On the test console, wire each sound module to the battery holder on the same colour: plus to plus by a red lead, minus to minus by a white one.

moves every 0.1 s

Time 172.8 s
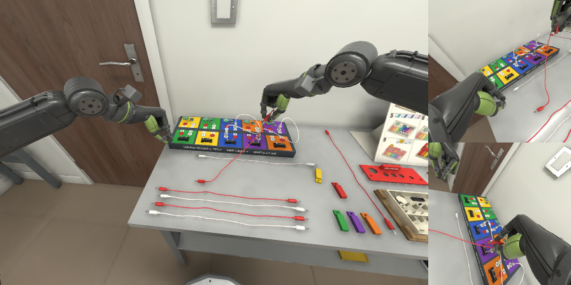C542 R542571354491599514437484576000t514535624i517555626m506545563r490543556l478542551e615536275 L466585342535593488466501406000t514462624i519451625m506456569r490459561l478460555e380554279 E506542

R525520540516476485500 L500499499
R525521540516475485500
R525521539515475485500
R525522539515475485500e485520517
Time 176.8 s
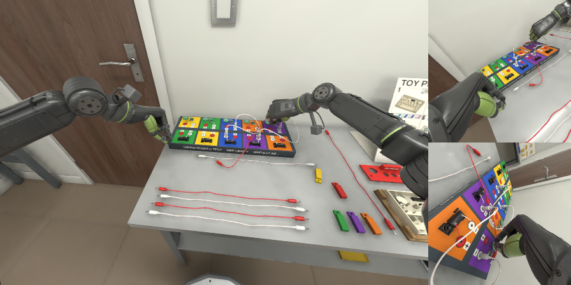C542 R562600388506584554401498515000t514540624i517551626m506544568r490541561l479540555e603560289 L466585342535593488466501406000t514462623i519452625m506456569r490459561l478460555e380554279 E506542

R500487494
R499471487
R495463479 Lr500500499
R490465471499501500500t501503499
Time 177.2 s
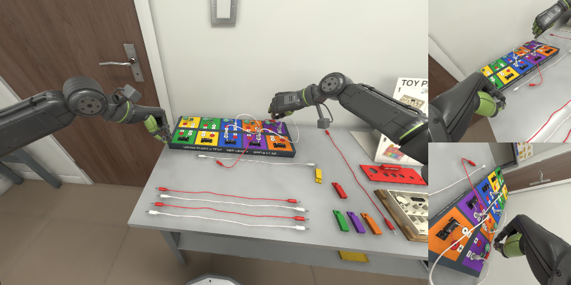C542 R560588381507584554401498516000t514540624i517551626m506544568r490541561l479540555e607556285 L466585342535593488466501406000t514462624i519452625m506456569r490459561l478460555e380554279 E506542

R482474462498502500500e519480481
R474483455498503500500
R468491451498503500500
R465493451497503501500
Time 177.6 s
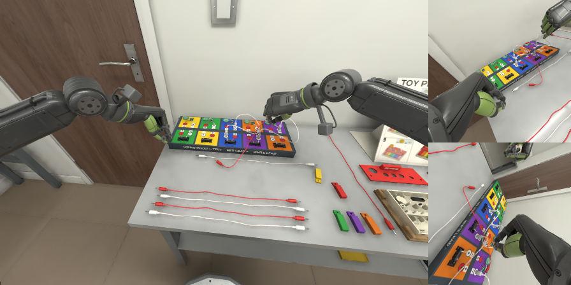C542 R549582362509585552402499520000t514540624i517551626m506544568r490541561l479540555e615548277 L466585342535593488466501406000t514462624i519452625m506456569r490459560l478460555e380554279 E506542

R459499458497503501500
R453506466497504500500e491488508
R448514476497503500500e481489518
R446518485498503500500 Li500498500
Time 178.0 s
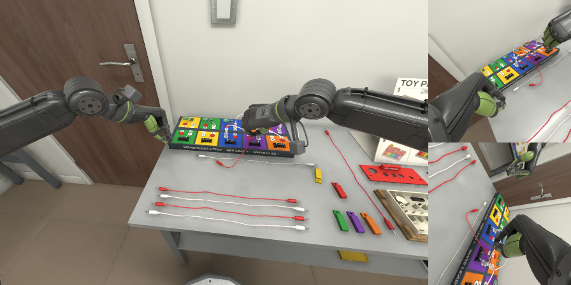C542 R529586349512587548403500524000t514540624i517551626m506544568r490541561l479540555e612544280 L466585343535593488466501406000t514462624i519452625m506456569r490459560l478460555e380554279 E506542

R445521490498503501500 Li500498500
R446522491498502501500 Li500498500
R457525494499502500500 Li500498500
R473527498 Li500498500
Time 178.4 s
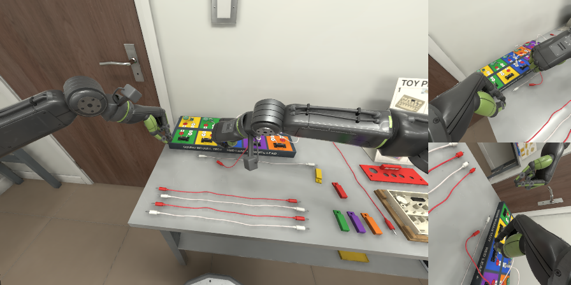C542 R509597346514588545404501528000t514540624i517551626m506544568r490541561l479540555e598546292 L466585342535593488466501406000t514462624i519452625m506456569r490459560l478460555e380554279 E506542

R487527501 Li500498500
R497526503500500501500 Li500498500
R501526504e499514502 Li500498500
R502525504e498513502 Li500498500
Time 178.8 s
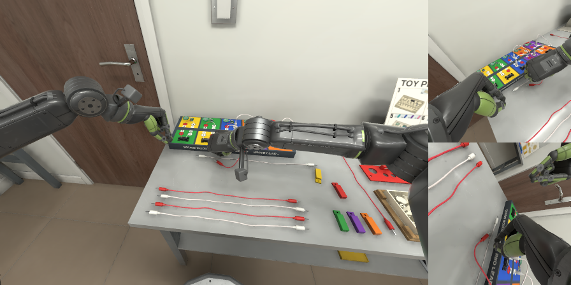C542 R507609348513588545404500528000t514540624i517551626m506544568r490541561l479540555e594553295 L466585342535593488466501406000t514462624i519452625m506456569r490459560l478460555e380555279 E506542

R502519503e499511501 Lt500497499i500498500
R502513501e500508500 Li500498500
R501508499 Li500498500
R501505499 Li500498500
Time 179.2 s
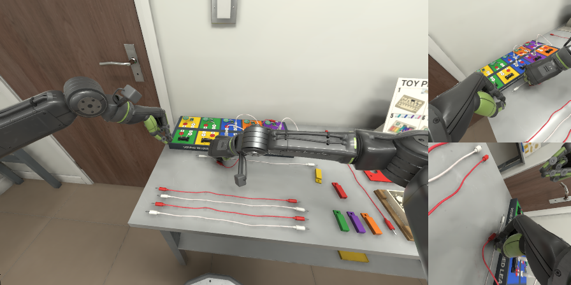C542 R507614349513588545404500528000t514540624i517551626m506544568r490541561l479540555e594556295 L466585342535593488466501406000t514462624i519452625m506456569r490459560l478460555e380554279 E506542

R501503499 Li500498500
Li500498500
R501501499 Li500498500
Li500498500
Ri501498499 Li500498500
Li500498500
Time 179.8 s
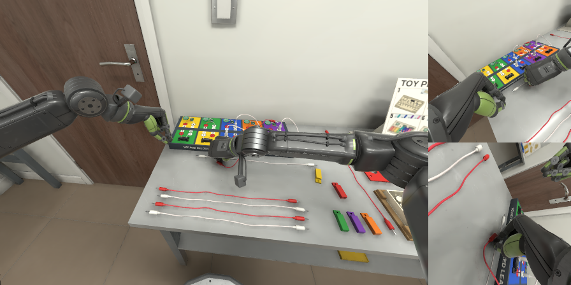C542 R507615349513588545404500528000t514540624i518551625m506544568r490541561l479540555e594557295 L466585343535593488466501406000t514462624i519452625m506456569r490459560l478460555e380555279 E506542

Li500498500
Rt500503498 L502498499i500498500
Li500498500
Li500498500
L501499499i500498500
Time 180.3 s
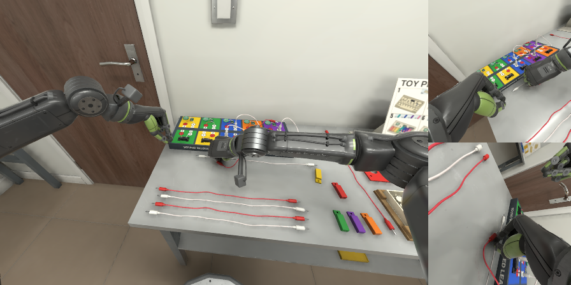C542 R507615349513588545404499528000t514540623i518551625m506544568r490541561l479540555e594557295 L467585343535593488466501406000t514462624i519452625m506456569r490459560l478460555e380554279 E506542

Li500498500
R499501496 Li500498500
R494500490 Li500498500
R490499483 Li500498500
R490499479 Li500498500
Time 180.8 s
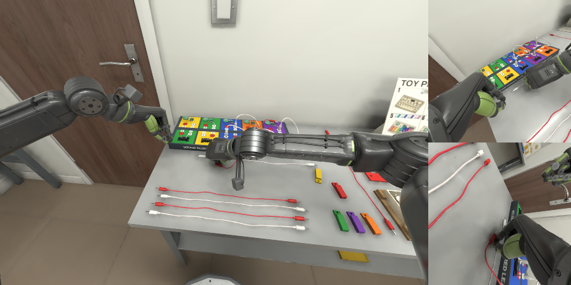C542 R505615346513588545404500528000t514540623i518551625m506544568r490541561l479540555e593558295 L467585342535593488466501406000t514462624i519452625m506456569r490459560l478460555e380554279 E506542

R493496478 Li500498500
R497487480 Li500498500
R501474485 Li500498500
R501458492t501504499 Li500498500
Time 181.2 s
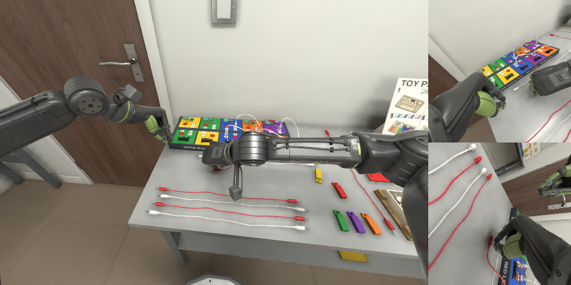C542 R503610338513588545404500528000t514540623i518551625m506544568r490541561l479540555e594556295 L467585342535593488466501406000t514462624i519452625m506456569r490459560l478460555e380554279 E506542

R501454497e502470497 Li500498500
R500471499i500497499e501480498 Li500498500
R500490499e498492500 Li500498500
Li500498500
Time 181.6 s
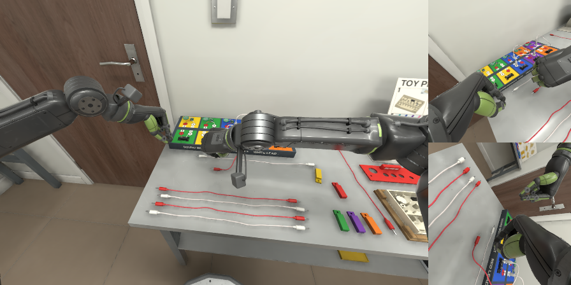C542 R503597337513588545404500528000t515540623i518551625m506544568r490541561l479540555e594547294 L467585343535593488466501406000t514462624i519452625m506456569r490459560l478460555e380554280 E506542

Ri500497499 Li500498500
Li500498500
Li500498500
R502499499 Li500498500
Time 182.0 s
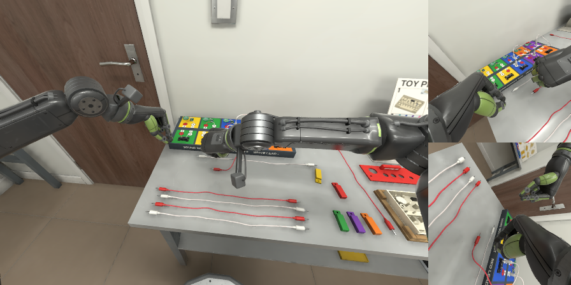C542 R503598337513588545404500528000t514540623i518551625m506544568r490541561l479540555e594547294 L467585342535593488466501406000t514462624i519452625m506456569r490459560l478460555e380554279 E506542

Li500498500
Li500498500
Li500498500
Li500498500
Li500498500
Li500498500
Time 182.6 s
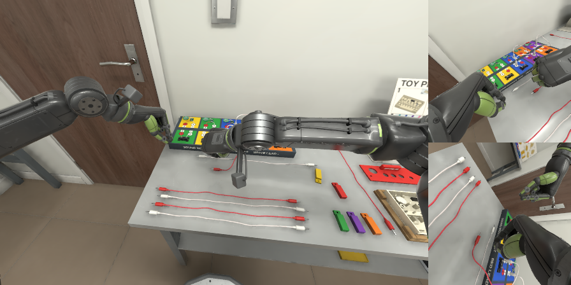C542 R503598337513588545404500528000t514540623i518551625m506544568r490541561l479540555e595547294 L467585342535593488466501406000t514462624i519452625m506456569r490459560l478460555e380554279 E506542

R501500500498503503500t500502500i500498500 L504501499i500498500
R502503500494511510500t500497501i499504501m500499502r500500501l500500502 L513506497500499500500i500498500
R503505500490519516500t500490501i499511501m500499505r500499503l500499503 L521511496500498500500i500498500
R503505500489522518500t500488500i498515500m500500505r500498504l500498503 L524512496500497499500i500498500
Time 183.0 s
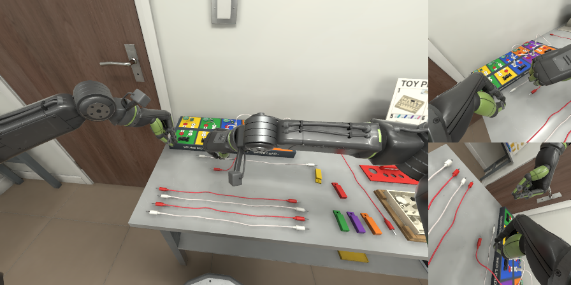C542 R503599337507593536410491542000t514537624i517553626m506543571r490541562l479540557e597552293 L471588342536593488467501406000t514462624i519452625m506456569r490459560l478460555e382555282 E506542

R503505500488522518500i498514500m500500504r500499503l500499503 L524512496499497499500i500498500
R502505499488521518500i499506498r500500502 L523512496i500498500
R502506499489521518500t500499500 L524512496500498499500i500498500
R503506499489522518500i499500500 L524512496500497499500i500498500
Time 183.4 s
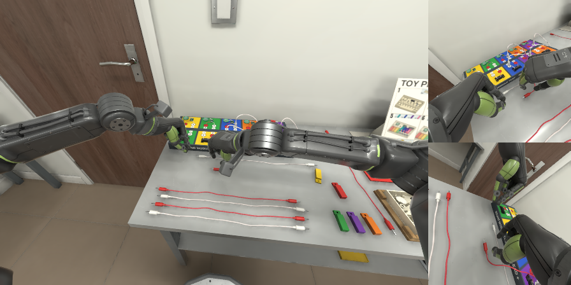C542 R503602337490598519432480571011t514528624i516565626m506543575r490540566l479539559e600561291 L481593340538592489471500404000t514462624i519452625m506456569r490459560l478460555e386557288 E506542

R504506499488522518500e506518494 L523512496i500498500
R503506499488521518500t501501500 L522513496500498500500i500498500
R503507499489521518500 L521514496500497499500i500498500
R503507499489522518500 L519515497i500498500e514506512
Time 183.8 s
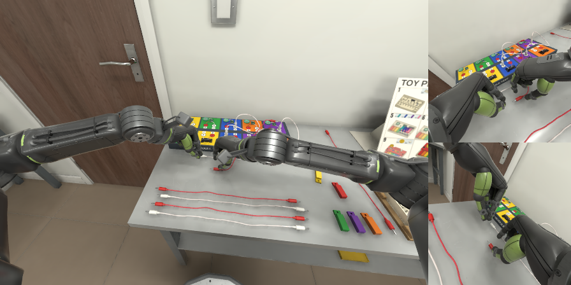C542 R504605336468595508464481591011t515528624i515566626m506543575r490540566l479539560e602569288 L491599339539592490474500403000t514462624i519452625m506456569r490459560l478460555e392560294 E506542

R503507498488522518500 L515516498500499500500i500498500e512505510
R502507498488521518500 L510517498500499500500i500498500
R502508498488521518500 L505519498i500498500
R502507497489522518500 L502518499i500498500
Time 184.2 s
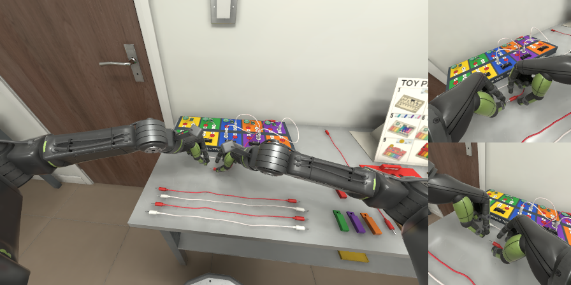C542 R504608336446584505498493600011t515529624i515566626m506543575r490540566l479539560e603580285 L495607338539591490475500403000t514462624i519452625m506456569r490459560l478460555e395563297 E506542

R502507497491519515500t500501501 L500515500i500498500
R501503498495510508500 L500508499i500498500
Li500498500
Li500498500
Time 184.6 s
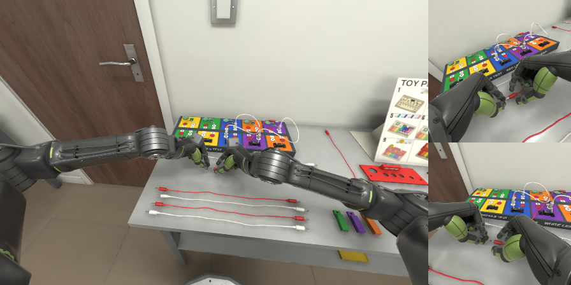C542 R504609335436576508516503599010t515530625i515566626m506543575r490540566l479539560e603586282 L496611338540591490475500403000t514462624i519452625m506456569r490459560l478460555e396566297 E506542

Li500498500
R501499499500500500500 Li500498500
Li500498500
Li500498500
L500499500i500498500
Li500498500
R500500500 Li500498500
Li500498500
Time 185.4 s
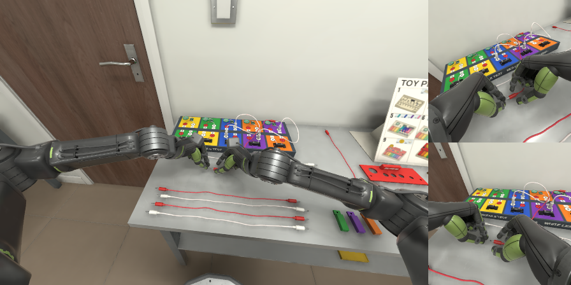C542 R504609336436576508516503599010t515530625i515566626m506543575r490540566l479539560e603586282 L495611338539591490475500403000t514462624i519452625m506456569r490459560l478460555e396566297 E506542

Li500498500
R500502502 L503501501i500498500
R501506505500499500500 L507505504500499500500i500498500
R502508506 L508508505i500498500
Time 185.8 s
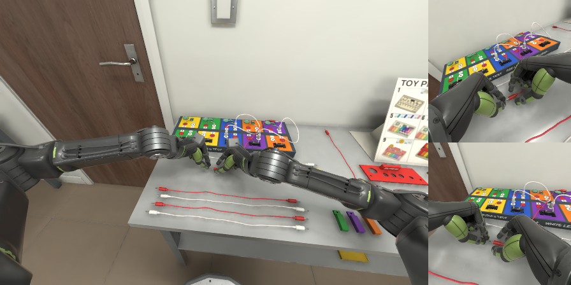C542 R504611337436577507515503599010t515530625i515566626m506543575r490540566l479539560e603586282 L497612339540591490476500403000t514462624i519452625m506456569r490459560l478460555e397567298 E506542

R502507504 L507508503i500498500
R501506501 L504506502i500498500
R500505500 L501505500i500498500
R500504499 L500505499i500498500
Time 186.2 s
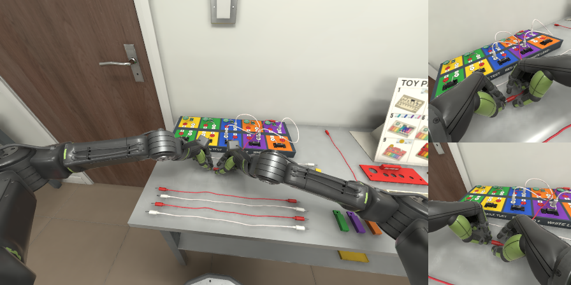C542 R504614338436576507515503599010t515530625i515566626m506543575r490540566l479539560e603588281 L498615341540591490476500403000t514462624i519452625m506456569r490459560l478460555e399569299 E506542

R500504499 L500505499i500498500
R500503499i500499500 L501503499t501496499
Li499499500
Ri500499499 Lt501495499i499500499
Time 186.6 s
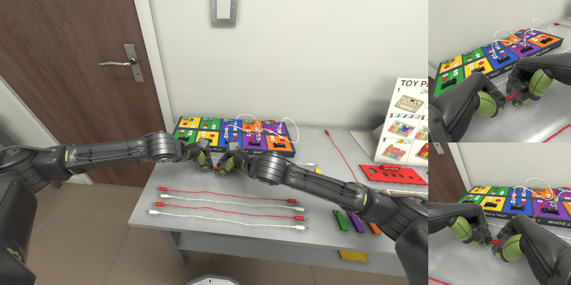C542 R504615339436576508515503599009t515530625i515565626m506543575r490540566l479539560e603588281 L499617341540591491476500403000t514462623i519452625m506456569r490459560l478460555e399569299 E506542

Ri500498499
Lt501494499i500501499
hold
L500502499
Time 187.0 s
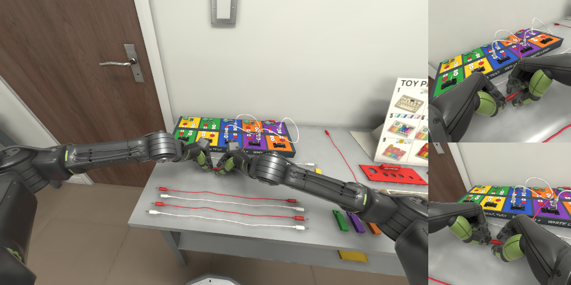C542 R504615339436576508515503599008t516530625i515564625m506543575r490540566l479539560e603588281 L499617341540591491476500403000t514462624i518452625m506456569r490459560l478460555e399569299 E506542

L500503500
Rt499499499 L500504500
Lt501493499i499502499
Ri499500500
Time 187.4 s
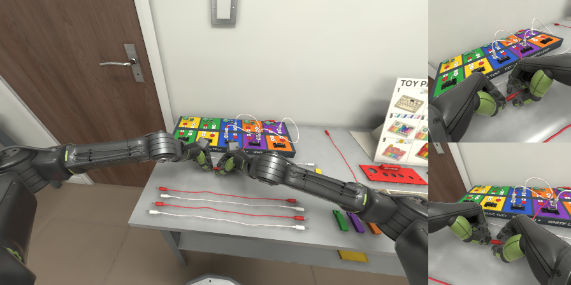C542 R504615339436576508515503599009t515530624i515564625m506543575r490540566l479539560e603588281 L498617341540591491476500403000t514462624i518452625m506456569r490459560l478460555e399569299 E506542

Lt501494499r500500501
Rt500502500i500498500m500500499 Lt501495499i500500501
Rt500504499i500497499m500500497r500501498l500501498 Lm500500502r500500502l501501502
Rt500503500r500500497l501500497 Lt501494499i500501500m500500503r500500502
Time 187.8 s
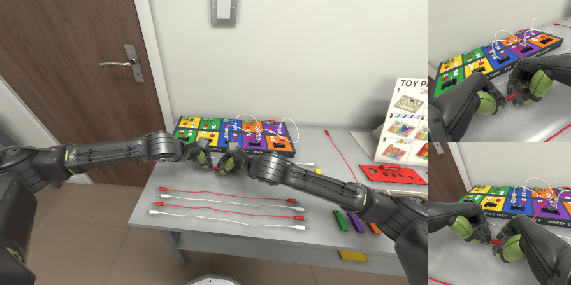C542 R504615339436576508515503599007t515531624i515563625m506543573r490540565l478539559e603588281 L498617341540591491476500403000t515461625i517451625m506456569r490459562l479460556e399569299 E506542

Rt500499501i499502501m500500501r500500501l500500501 L501503499t501494498i501503499m500500501r500500501
Rt500497501l500500502 L501499499m500500499r500500499l500499499
Ri499504501 L502495498m500500498
Rt499497501i499505501 L502495498t500495499r500499498
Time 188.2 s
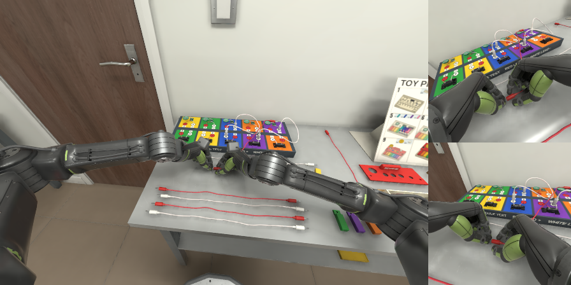C542 R504615338436576507515503599007t515530624i516561625m507543574r490540566l478539560e602588281 L499616340540591490476500403000t515459624i517449625m506456570r490459562l478460556e399569299 E506542

Ri499506501 L501498498m500500499
Ri499506501 L500502498
Rt499498500i499506501 L500504499l501500499
Li500504499
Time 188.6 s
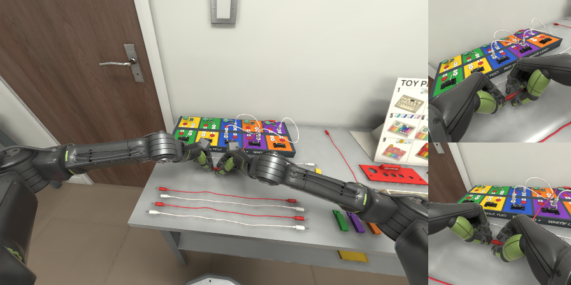C542 R504615338436576507515503599009t515530625i515563625m507543574r490540566l478539560e602588281 L499617340540591491476500403000t515459624i518450625m506456569r490459561l479460555e399570299 E506542

Rt499498500i499505501
Ri499505501 Li501507498
hold
Rt499505500i500498501 Li501505498
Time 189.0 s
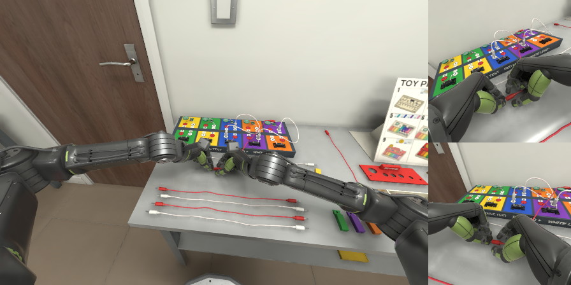C542 R504615338436576507515503599010t515529625i515564625m507543574r490540566l478539560e602588281 L499617340540591491476500403000t515459625i517449626m506456569r490459561l479460555e399570299 E506542

Rt500506500i500496501 Li500505498
Rt500506500i501495500
R499502499t500506500i501492500 L500501499i500506498
Rt500505500i501492500 Li501505499
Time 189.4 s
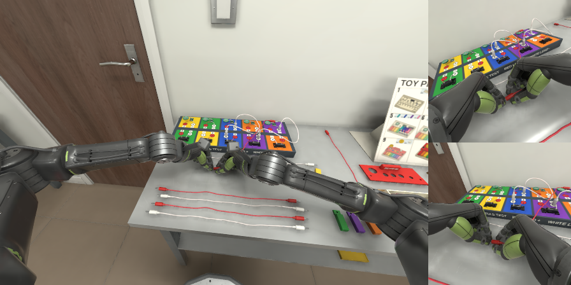C542 R504615339436576508515503599001t515535625i516559626m506543574r490540566l478539560e602588281 L499617340540591491476500403000t515459624i517449625m506456569r490459561l479460555e399570299 E506542

Rt500502499i500496499 Li501507498
Rt500510497i501489496m500500499r500500499l500500499 Li501507498
Rt500515495i502484494m500500497r500500497l501500497
Rt501517495i503482494
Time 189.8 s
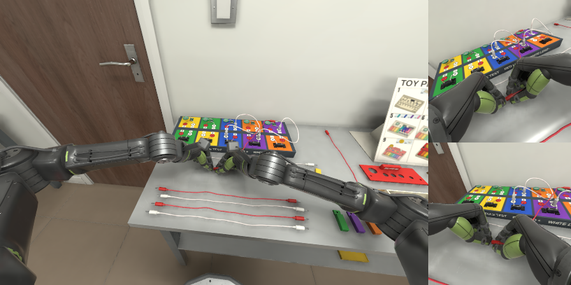C542 R504615339436576508515503599000t515536625i516557626m507543573r490540565l479539558e602588281 L499617340540591491476500403000t515459625i517449625m506456569r490459561l479460555e399570299 E506542

Rt501517495i503483494m500500497r500500497l501501497
Rm500500497r500500497
Rt501517494i503482493m500500497l500500498 L499499499t501494498i502508497
R500500499t501518494m500500497r500500497l500500498 L492488500t501492497i502510496e494490497
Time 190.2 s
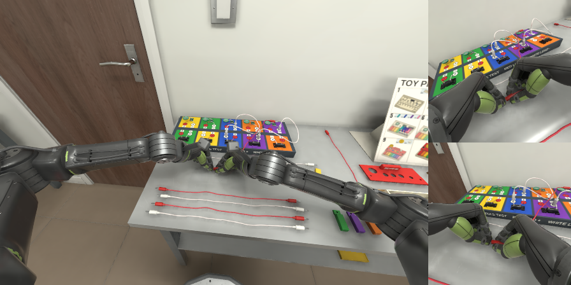C542 R504615339436576507515503599000t515536625i516556626m507544569r490540561l479540555e602588281 L499616340540591490476500403000t515459625i517449625m506456569r490459561l479460555e399570299 E506542

R500496499m500500497l500500498e501494502 L484476501i501508497m500500499e486482493
R500482498m500500497r500500497l500501498e502488505 L473470501500501500500t501490497i500508497r500500499
R500466499t501514496i502486495m500500497l500501498e501482508 L463471502500502500500t501489497i501510497m500499498l500500499
R502458500t501510497i502490497r499501498e502478509 L455472502500504500500t502489496i502511496r500499498
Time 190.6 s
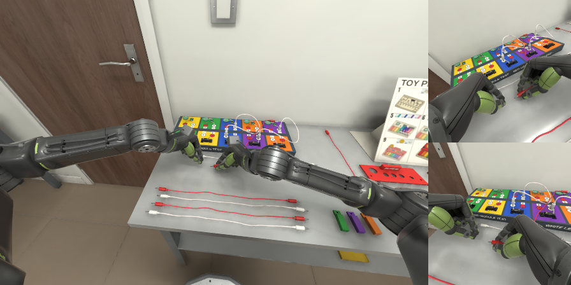C542 R504608338436576507515503599000t514536625i516556626m507544565r491540558l479541553e603584283 L488606341539591490475500403000t514459624i517449626m506456567r490459560l479460554e390562292 E506542

R505454502500501501500m500501499e504477507 L451474502501504501500t502489496i502512496m500500498l500499498
R512450506501502503500r499502500e509477502 L449475503501504501500t501498499i500499500m500500501r500500501l500500501
R520445509502503505500e512474498 L449475503500505501500i500499500m500501504r500501503l500501503
R525443511502504505500e513474496 L450475503500505501500t502491498i501507498m500500502r500501501l500501501
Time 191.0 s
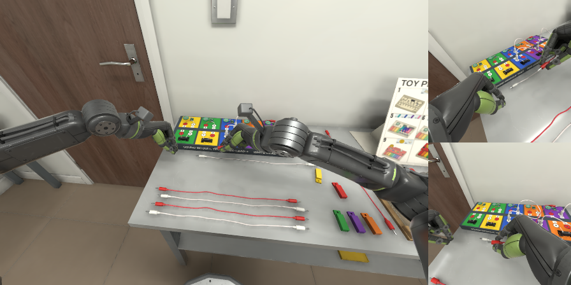C542 R509587341433574510518502598000t514536625i516557627m507545564r490542557l478541552e606573284 L466596343537592488469500405000t514460624i517448626m506456568r490459560l478460555e379557278 E506542

R526442512502505506500e512476495 L450475503501505501500t502494498i501506498
R527442512503505506500e510476495 L450476502500505501500
R527444512503504505500e509477495 L453477502500505501500t501495498
R526445512502503504500e507477496 L471485501
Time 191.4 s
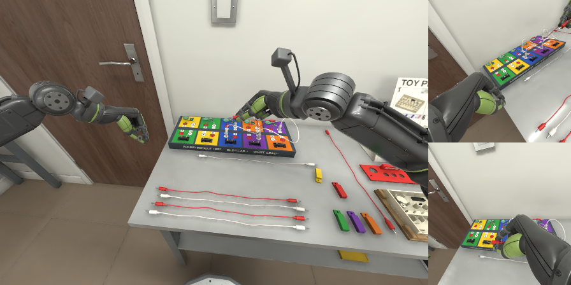C542 R520562347429568517524501597000t514536625i516557627m507545564r490542558l478541552e611563282 L444586345535593486463500407000t514459624i517449625m506456568r490459560l478460555e374555267 E506542

R526446513502503504500 L490494500i501505499
R526449513501503503500
R526452512501502502500 Lt501495499
R525452511 Li501504498
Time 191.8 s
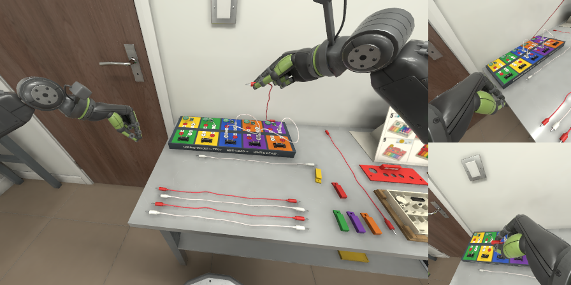C542 R531541352427565521528500596000t514536625i516557627m507545564r490542558l478541552e612554282 L441585345535593486462500407000t514459624i517448626m506456568r490459560l478460555e373555266 E506542

R525453511
R524454512 Lt501496498
R524455512 L501498499t501496498i500504499
R523455510e490472503
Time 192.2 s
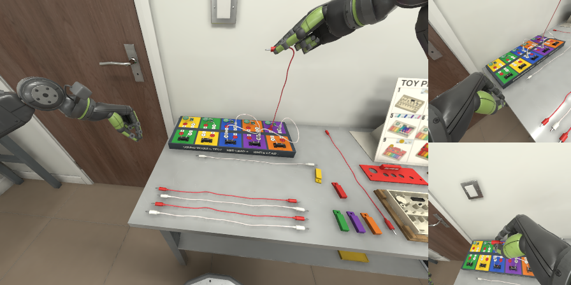C542 R541521358427564521527500596000t514536625i516557627m507545564r490542558l478541552e608544284 L441585345535593486462500407000t514459624i517448626m506456568r490459560l478460555e373555267 E506542

R521454507e488470502
R517453503500501501500e485469503
R512452499e483468501 Lt501496499
R507452494t502511497i501488496m500500501l500500501
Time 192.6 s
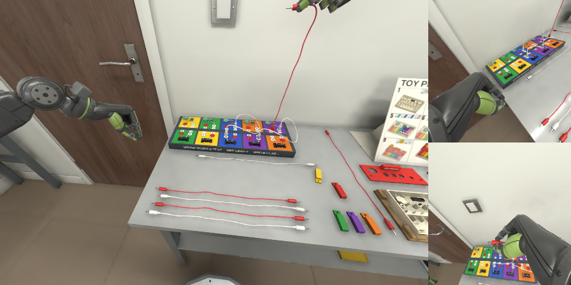C542 R548501360426564521528500596000t514536625i516557627m507545564r490542558l478541552e602531284 L442585345535593486462500407000t514459624i517448626m506456568r490459560l478460555e373555266 E506542

R504456489t502510497i501489496
R502465482
R501477476
R502491473i502490497 Lt501497499
